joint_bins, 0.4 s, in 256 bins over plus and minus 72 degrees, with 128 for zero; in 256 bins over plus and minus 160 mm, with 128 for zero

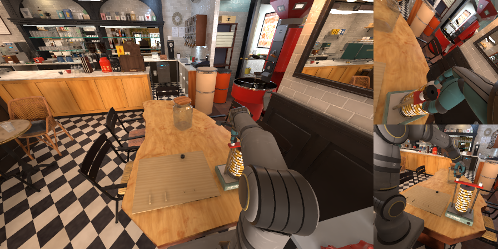R joints 10 3 -13 99 -19 45 33, 476 -200 361, 0 0 -100, 70 -71 0, 31, tips 12 9 104, 13 70 105, 5 36 60. Torso joints 558. Base. Camera 26 141 789, 81 -17 -56, -20 -98 0

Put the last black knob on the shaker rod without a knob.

122 136 133 114 126 137 135 96 128 128 128 128 128 128 128 128 128 128 128 128 128
